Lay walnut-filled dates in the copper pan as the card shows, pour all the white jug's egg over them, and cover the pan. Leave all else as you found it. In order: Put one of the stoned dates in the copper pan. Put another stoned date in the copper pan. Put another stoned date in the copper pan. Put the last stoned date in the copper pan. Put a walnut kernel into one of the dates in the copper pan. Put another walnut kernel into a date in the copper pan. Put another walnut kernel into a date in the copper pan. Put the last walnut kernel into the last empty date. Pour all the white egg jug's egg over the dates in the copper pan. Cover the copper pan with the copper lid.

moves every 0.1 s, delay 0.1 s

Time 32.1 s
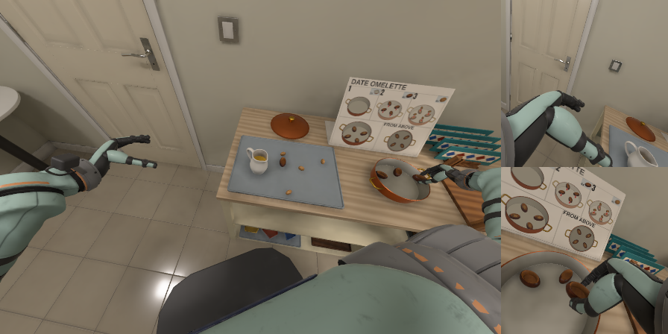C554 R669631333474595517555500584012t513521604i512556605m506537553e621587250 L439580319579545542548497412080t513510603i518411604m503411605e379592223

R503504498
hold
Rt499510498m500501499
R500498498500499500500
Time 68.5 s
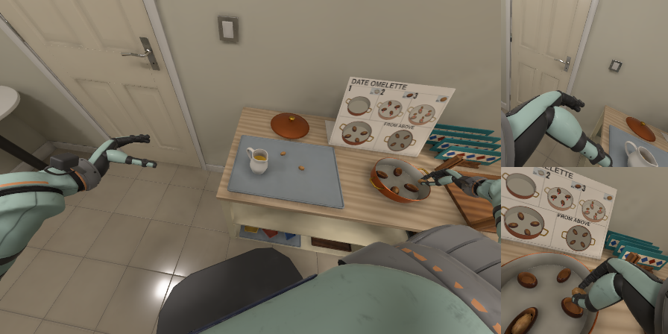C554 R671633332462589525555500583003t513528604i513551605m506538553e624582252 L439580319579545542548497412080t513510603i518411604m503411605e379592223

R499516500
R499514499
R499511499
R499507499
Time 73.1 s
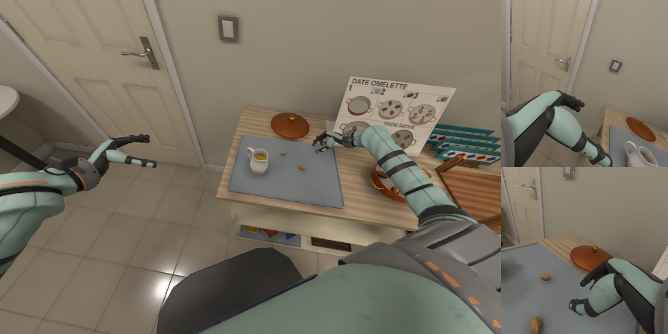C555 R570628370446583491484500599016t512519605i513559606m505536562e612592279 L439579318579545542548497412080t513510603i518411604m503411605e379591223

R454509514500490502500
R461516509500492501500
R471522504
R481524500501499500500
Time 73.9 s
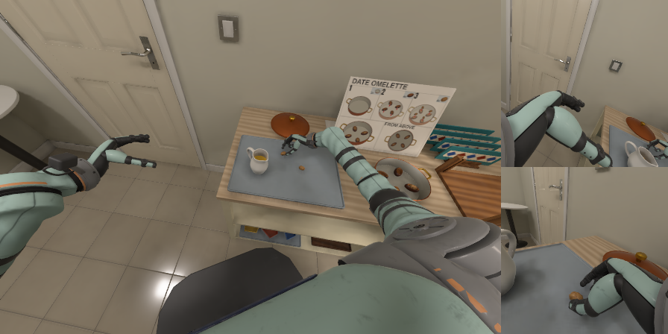C555 R544643376446582482468500595016t513519605i513559606m505536562e594601291 L439579318579545542548497412080t513510603i518411604m503411605e379591223

hold
R500499499
hold
hold
Rt500506500i500494500
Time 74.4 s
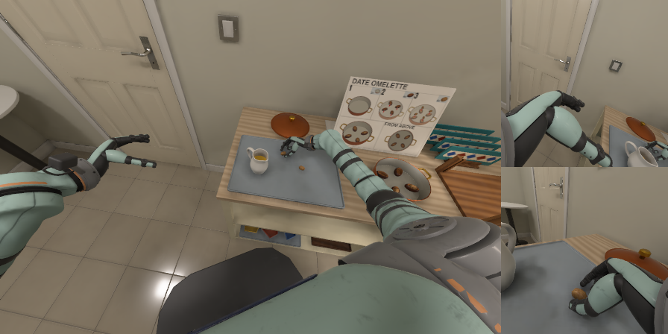C555 R543645376446582482468500595016t513519605i513559606m505536562e593602291 L439579318579545542548497412080t513510603i518411604m503411605e379591223

hold
Rt500506500i500494500
Rt500505500i500493500
Rt500505500i500494500
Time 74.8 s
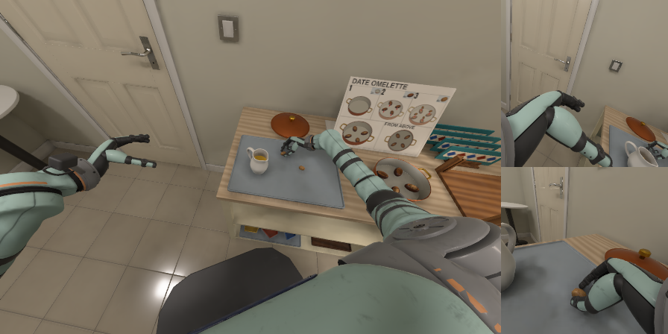C555 R543645376446582482468500595007t513525605i513554606m505536562e593602291 L439579318579545542548497412080t513510603i518411604m503411605e379591223

Rt500505500i501493500
Rt500504498i501495498
Rt501508497i502492496m500500498
Rt501512496i502488495m500500497
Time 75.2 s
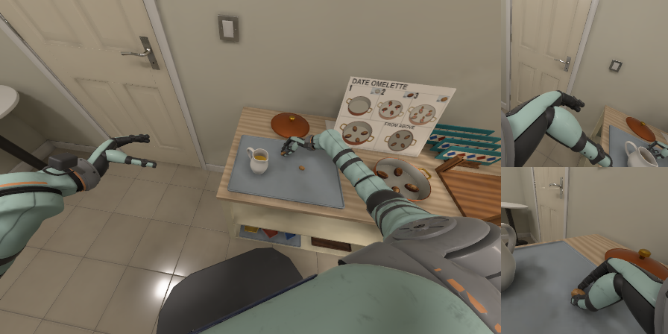C555 R544645376446582482468500595005t513526605i513551606m505536562e593602291 L439579318579545542548497412080t513510603i518411604m503411605e379591223

Ri501489496
R501494498i501490497m500500497
R502485498m500500497
R509479497500502500500
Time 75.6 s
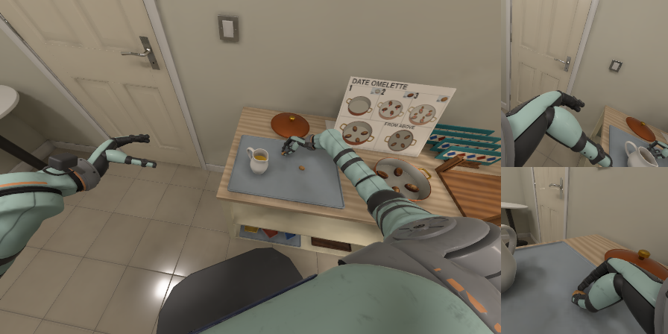C555 R544643375446582482468500595000t513531603i514545604m505536559e594601291 L439579318579545542548497412080t513510603i518411604m503411605e379591223

R520476494500504500500t500504499m500500497
R533479490500507500500t500505498i501495498
R535487489500508500500t499499502i499501502m500500506
R520495493t500500501
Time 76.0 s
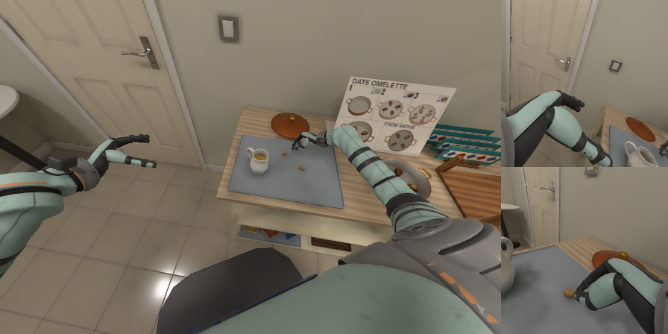C555 R554635373445582486476500597000t513534603i514543603m505537556e602597287 L439579318579545542548497412080t513510603i518411604m503411605e379591222

R504498498500501501500t500501501i500500501
Rt500504500i500497500
Rt500502499
Rt500506498i501492498m500500498
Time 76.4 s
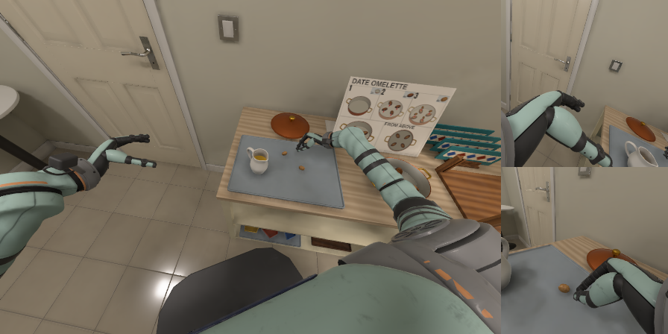C555 R557635372444582487478500598000t513534604i514544606m505536563e605596284 L439579318579545542548497412080t513510603i518411604m503411605e379591223

Rt501510496i502488495m500500497
R500493499t501507498i501493497m500500498
R499487500t501497500i500505500m500499500
R496486505500497500500t500487500i499516500m500500502
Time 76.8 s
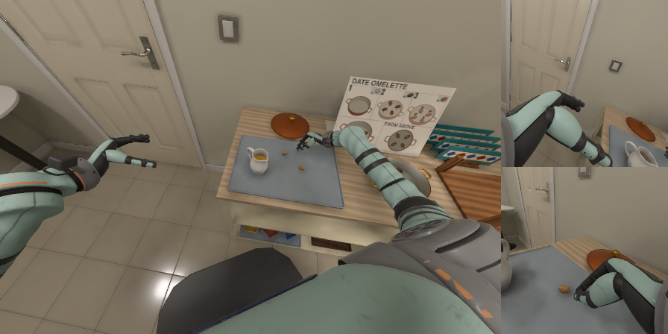C555 R557632372444582487478500598000t512534604i514543605m505536560e606595284 L439579318579545542548497412080t513510603i518411604m503411605e379591223

R492490511500493500500t500484500i498519501
R490498513500492500500i499514500
R490507512500492500500t500493500
R492510507501495500500
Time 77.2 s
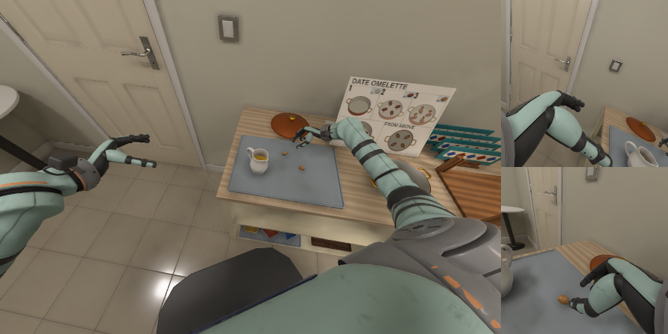C555 R554631377445582482469500595015t512520604i513560606m505537562e602594290 L439579318579545542548497412080t513510603i518411604m503411605e379591223

R494510501501498499500i500499500
R497506499i500499500
R499501499
hold
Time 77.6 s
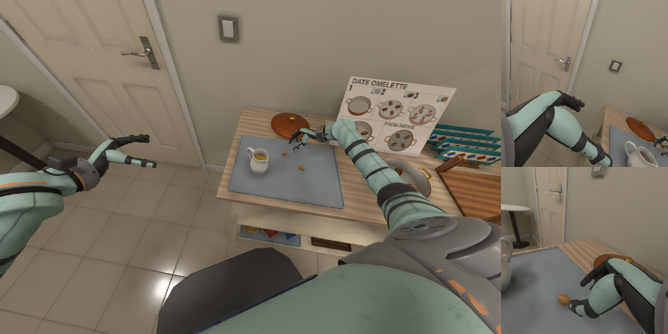C555 R552635378446582480466500594017t513519604i513560605m505537562e598596293 L439579318579545542548497412080t513510603i518411604m503411605e379591222

hold
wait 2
R495506497500499500500
R490515495500498500500
R488518495
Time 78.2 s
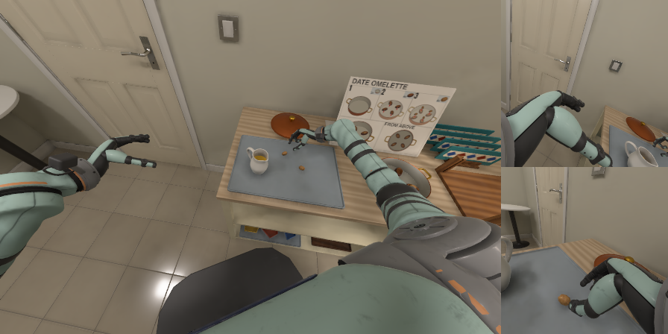C555 R551637378446582480465500594017t513519604i513559605m505537562e597597293 L439579318579545542548497412080t513510603i518411604m503411605e379591223

R489516495
R491512496
R494508496
R497503498
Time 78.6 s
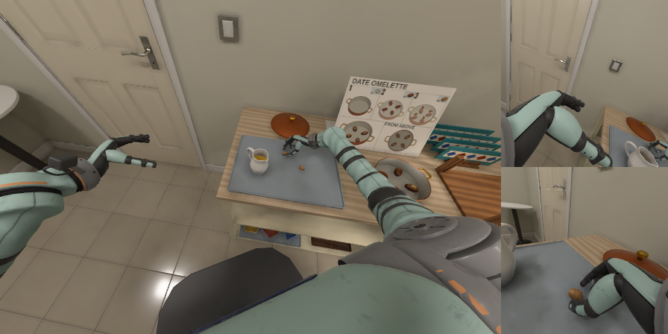C555 R546644376447582479464500593017t513519604i513559605m505537562e594600293 L439579318579545542548497412080t513510603i518411604m503411605e379591222

hold
R500498499
hold
Rt500502500i500498500
Rt500504500i500496500
Rt500504500i500496500
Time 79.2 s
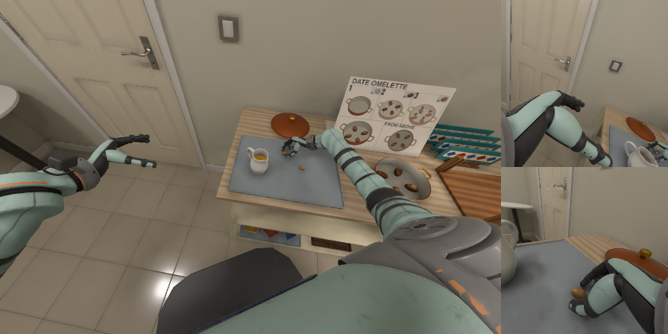C555 R545646376447582480464500593016t513519604i513559605m505537562e593601293 L439579318579545542548497412080t513510603i518411604m503411605e379591222

Rt500504500i500496500
Rt500504500i500496500
Ri500496500
Rt500503500i500495500
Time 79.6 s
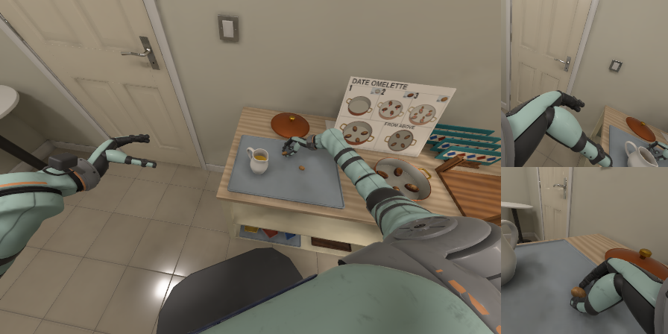C555 R545646376447582480464500593008t513525604i513553605m505537562e593601293 L439579318579545542548497412080t513510603i518411604m503411605e379591222

Rt500503500i500495500
Rt500504500i500497500
Rt500503499i500497499
Rt500507498i501493497m500500498
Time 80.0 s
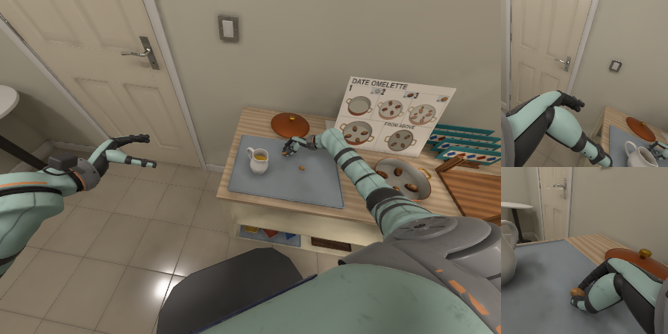C555 R545645376447582480464500593006t513526605i513551606m505537562e593601293 L439579318579545542548497412080t513510603i518411604m503411605e379591223

Rt501510497i502489496m500500497
R500497499
R501490499t501511497m500500497
R504481498m500500497
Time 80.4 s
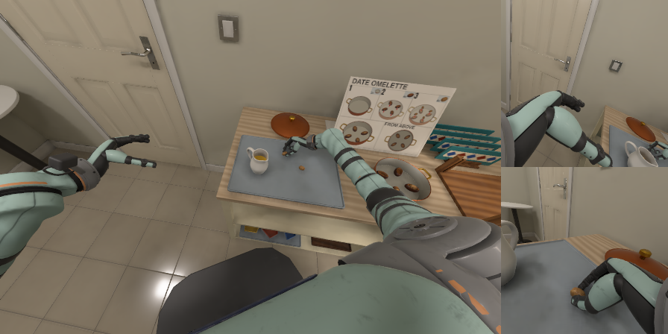C555 R546644376447582480464500593004t513526604i513550605m505537559e594600292 L439579318579545542548497412080t513510603i518411604m503411605e379591222

R514477495500502500500
R526477491500506501500
R538482488500510501500m500500497
R547488485500513500500
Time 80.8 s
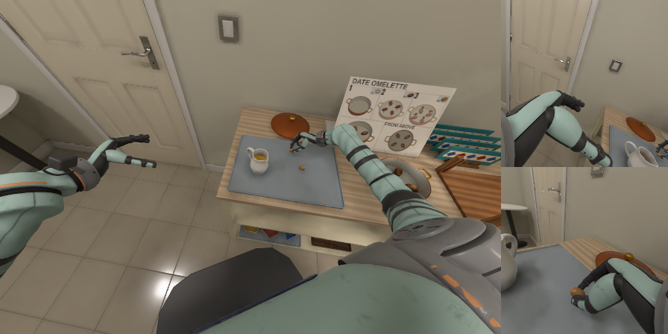C555 R554636373445582483470500595004t513526604i513550605m505537557e601597289 L439579318579545542548497412080t513510603i518411604m503411605e380591222

R552492484500514500500
R553494484500514500500m500500498
R552495484500515500500
R552495484500515500500e515494471
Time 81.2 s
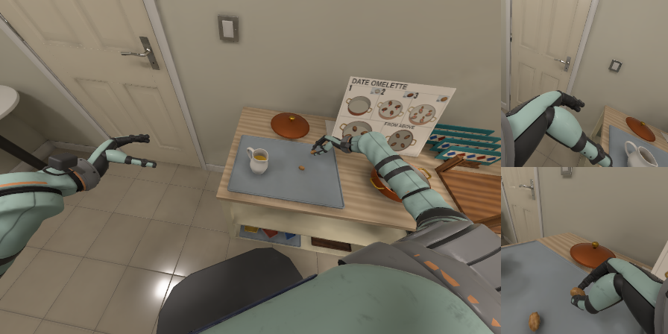C555 R576633367443582495491500600004t513526604i513550605m506537554e612593276 L439579318579545542548497412080t513510603i518411604m503411605e379591223

R552496484500514500500
R552496484500514500500
R552495484500515500500
R552495484500515500500
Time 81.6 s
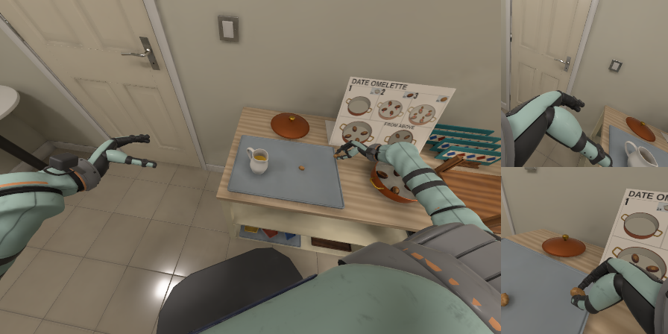C554 R599632361443582508513500599004t513526604i513550605m506537553e618590263 L439579318579545542548497412080t513510603i518411604m503411605e379592223

R551495484500515500500
R551495484500515500500
R550495485500514499500
R548496485500514499500
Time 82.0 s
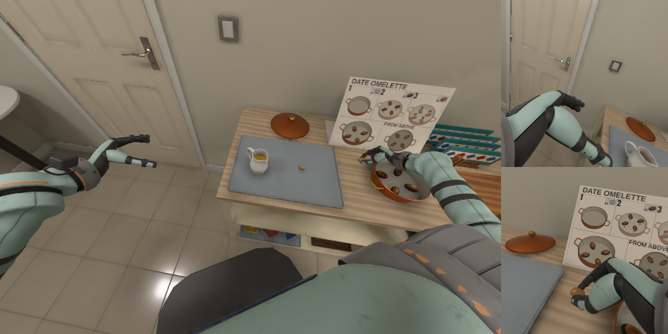C554 R625630354447582522538500593004t513526604i513550605m506537553e622586252 L439579318579545542548497412080t513510603i518411604m503411605e379592223

R543497486500513500500
R538498488500511500500
R532499490500508499500
R525501492500506499500
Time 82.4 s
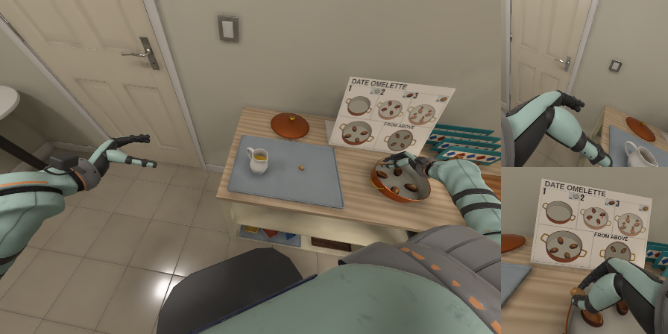C554 R643630349451582530552500585004t513526604i513550605m506537553e623584250 L439579319579545542548497412080t513510603i518411604m503411605e379592223

R517505494
R510506497
R504504498
hold
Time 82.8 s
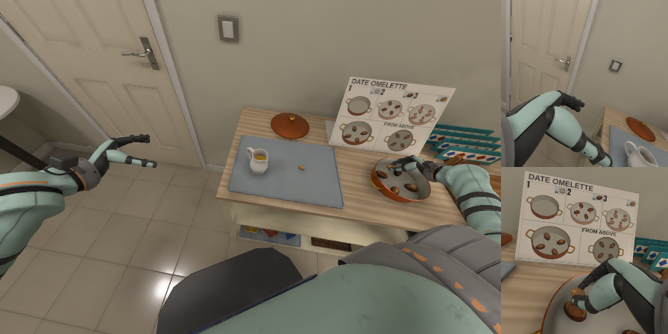C554 R648632348452582532555500584004t513526604i513550605m506537553e622585251 L439579319579545542548497412080t513510603i518411604m503411605e379592223

hold
hold
R499506499500503500500
R499515499500505500500
R499517499
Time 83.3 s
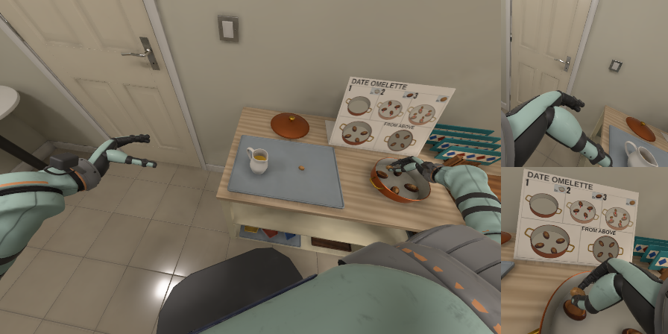C554 R648634348453582532556500583004t513526604i513550605m506537553e622586251 L439579319579545542548497412080t513510603i518411604m503411605e379592223

R499515499
R499511499
R500507498
R500502499
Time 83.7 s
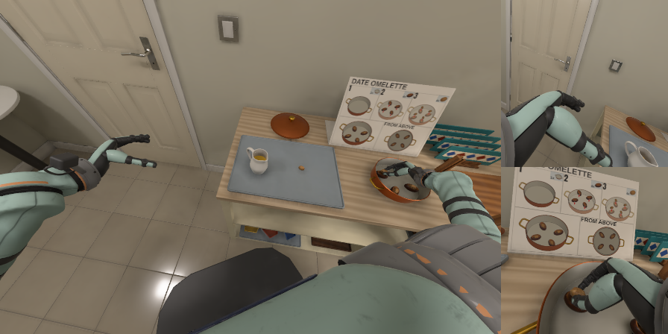C554 R648642348453582533558500581004t513526604i513550605m506537553e619590252 L439579319579545542548497412080t513510603i518411604m503411605e379592223

R500499499
hold
hold
Rt501506499i501495499
Rt500499500i500499500
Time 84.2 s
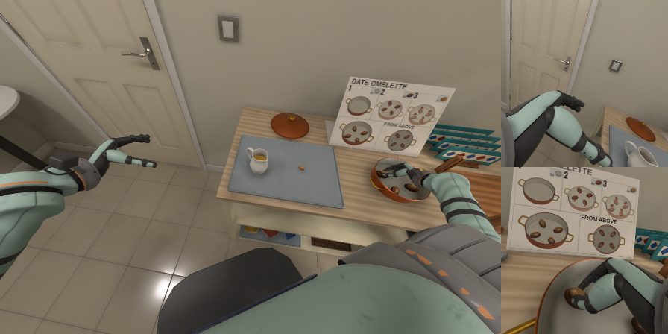C554 R648643348453582533558500581004t513526604i513550605m506537553e619591253 L439579319579545542548497412080t513510603i518411604m503411605e379592223

Ri500501500
Rt500498500i500501500
Rt500498500i500502500
Rt500498500i500503500
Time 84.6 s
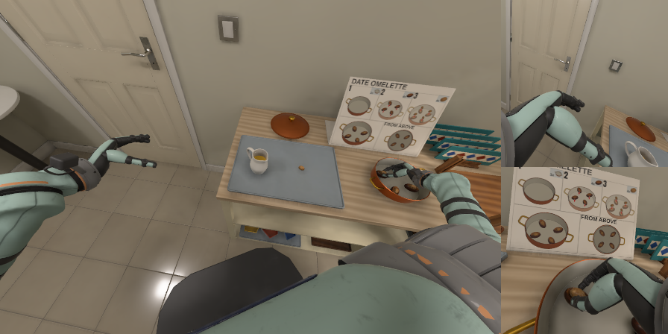C554 R648643348454582533558500581007t513524605i513551605m506537553e619591253 L439579319579545542548497412080t513510603i518411604m503411605e379592223

Rt500495500i499507500m500500503
Rt500496500
Rm500500505
Rm500500505
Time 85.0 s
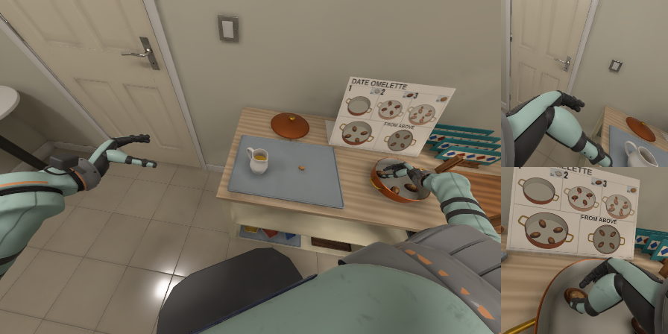C554 R648643348454582533558500581015t513520605i513558606m506537556e619591253 L439579319579545542548497412080t513510603i518411604m503411605e379592223

Rm500500505
Rm500500502
R498493499m500500502
R496486499m500500502
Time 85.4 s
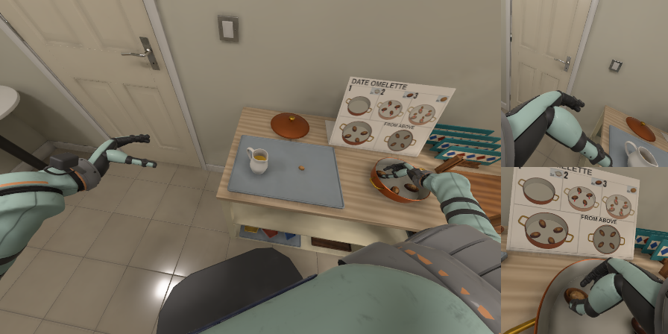C554 R648643348454582533558500581016t512519605i512559606m506537560e619591253 L439579319579545542548497412080t513510603i518411604m503411605e379592223

R488481499
R475482500
R462486501500499500500
R453491501499498499500
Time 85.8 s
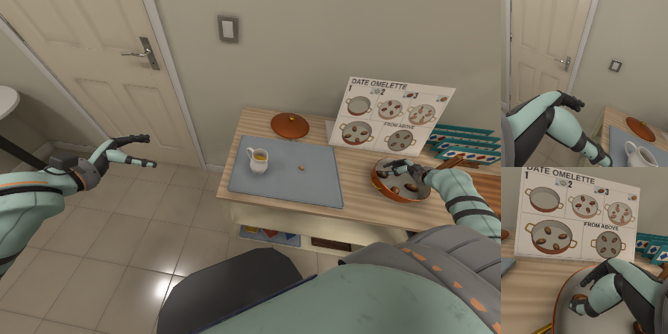C554 R642637348454582534559500581016t512519605i512559606m506536562e621587248 L439579318579545542548497412080t513510603i518411604m503411605e379592223

R448494502499498499500e500499491
R446496502500498499500e495510494
R445497502500497500500e492515497
R445497502499497500500e489518501
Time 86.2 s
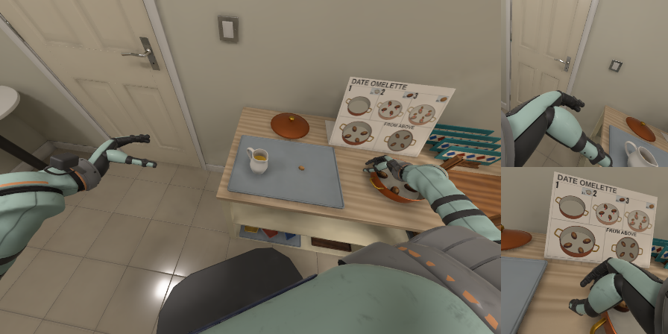C554 R621634350455584532557499582016t512519605i512559606m506536562e622586244 L439579319579545542548497412080t513510603i518411604m503411605e379592223

R446496503499498499500
R446497502499498499500
R446497502499497499500
R446497502
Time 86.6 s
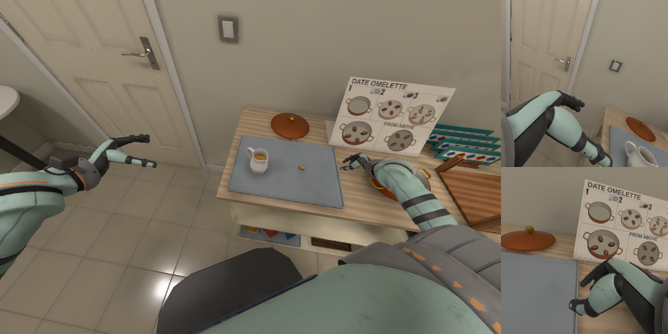C554 R597634351455585529554500584016t512519605i512559606m506536562e616596245 L439579319579545542548497412080t513510603i518411604m503411605e379592223

R448499502500498500500
R452501503500497499500
R458506503
R465512502499499500500
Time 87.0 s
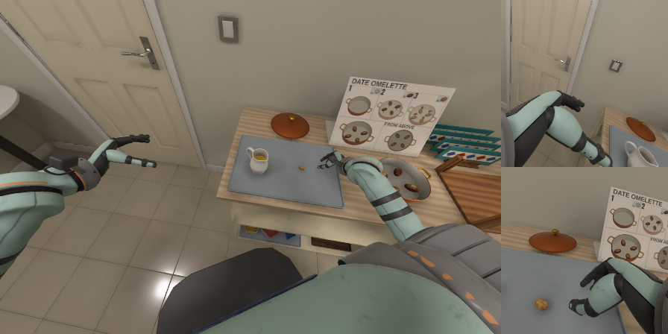C554 R574634353456586527551499586016t512519605i512559606m506536562e607605251 L439579318579545542548497412080t513510603i518411604m503411605e379591223

R475516502
R484518502
R491517502
R496512501
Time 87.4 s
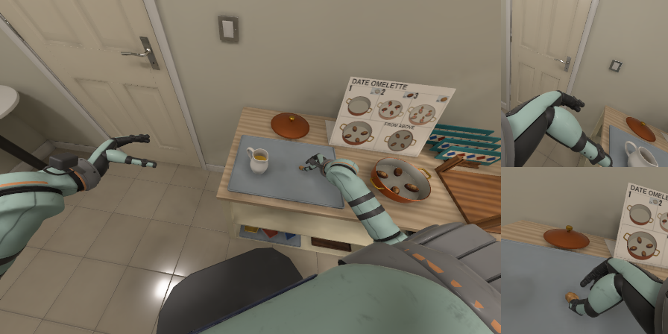C554 R563641354456586526550500587016t512519605i512559606m506536562e599612254 L439579318579545542548497412080t513510603i518411604m503411605e380591223

R498508500
hold
hold
hold
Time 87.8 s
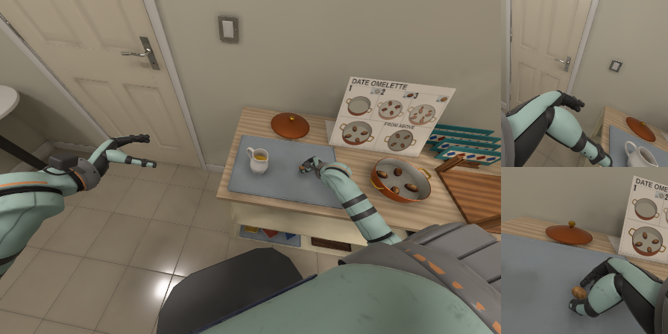C554 R561646355456586526550500587016t512519605i512559606m506536562e597613254 L439579318579545542548497412080t513510603i518411604m503411605e379591223

hold
hold
R501499500
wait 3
Rt500506500i500494500
hold
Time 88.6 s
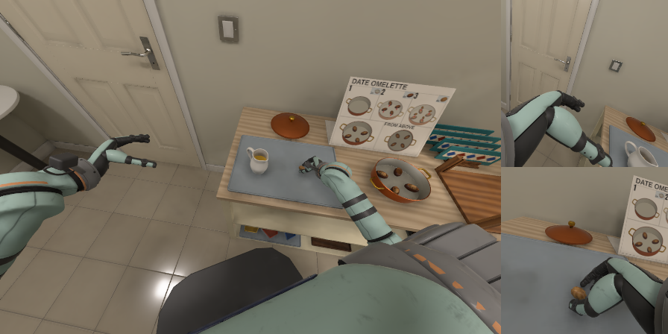C554 R561646355456586526550500587016t512519605i512559606m506536562e597613254 L439579318579545542548497412080t513510603i518411604m503411605e379591223

Ri500494500
Rt500505500i501494500
Rt500504500i501494500
Rt500505500i501493500
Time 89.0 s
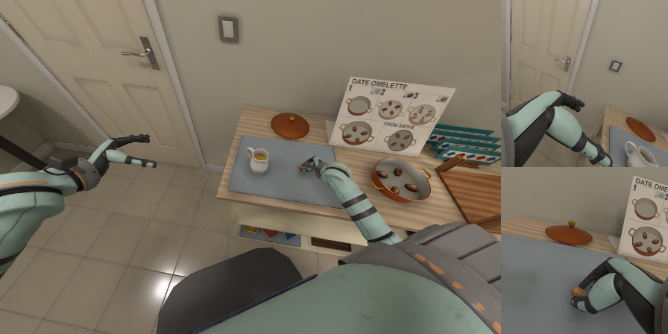C554 R561646355456586526550500587007t513525605i513553606m506537562e597613254 L439579318579545542548497412080t513510603i518411604m503411605e379591223

Rt500504499i500495499
Rt501508497i501492496m500500498
R501499499t501512496i502489495m500500497
hold
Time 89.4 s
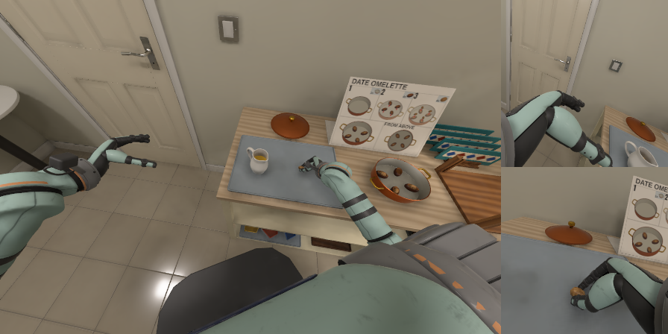C554 R561646355456586526550500587005t513526605i513550606m506537562e597613254 L439579318579545542548497412080t513510603i518411604m503411605e379591223

R500494499t501512496i502489496m500500497
R501485499m500500497
R508479499500502500500
R518477498500506500500
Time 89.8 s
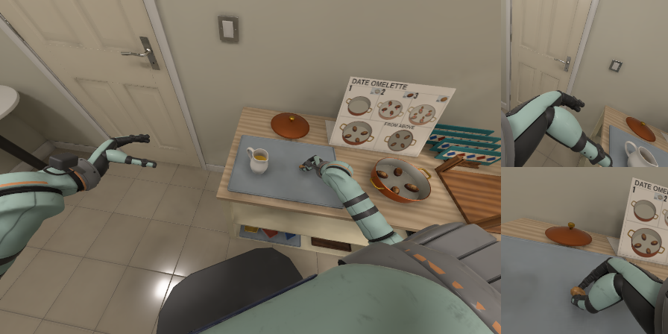C554 R562642355456586526550500586004t513527604i513550605m506537558e598612254 L439579318579545542548497412080t513510603i518411604m503411605e379591223

R527480498500511500500m500500497
R533486498500515500500
R536491497500517500500
R537495497500518500500m500500498
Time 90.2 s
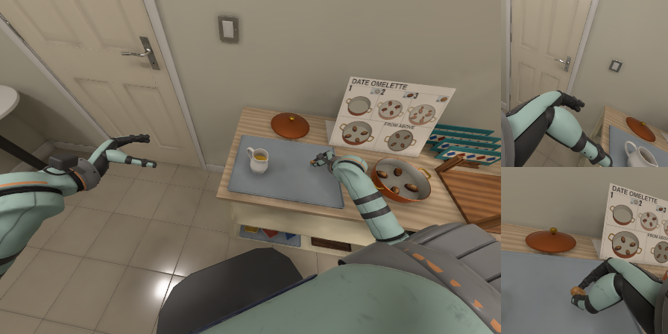C554 R575635354461586533565500576004t513527604i513550605m506537555e598612251 L439579318579545542548497412080t513510603i518411604m503411605e379592223

R538496498500519499500e496503496
R538496498500519499500
R538496497500518500500m500501499
R538497497500518500500
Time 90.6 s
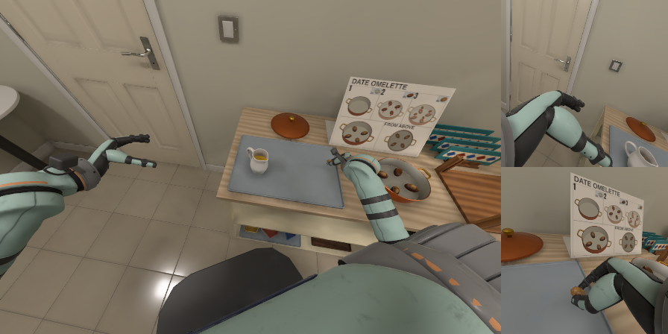C554 R589634354470586542581500558004t513527604i513550605m506537554e597613250 L439579318579545542548497412080t513510603i518411604m503411605e379591223

R538497498500519499500
R537496498500519499500
R537496498500518499500e496502509
R537496498500518499500e498501511
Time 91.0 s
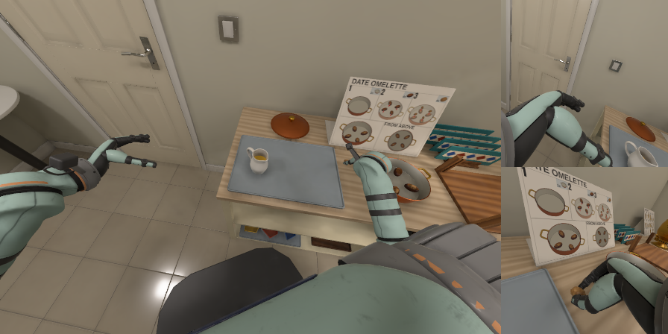C554 R606632353482586548594501534004t513527604i513550605m506538553e594615252 L439579318579545542548497412080t513510603i518411604m503411605e379591223

R538496498500519499500e497501514
R537497498500519500500e496501515
R537496499500518500500e497500517
R537496499500518499500e498498519
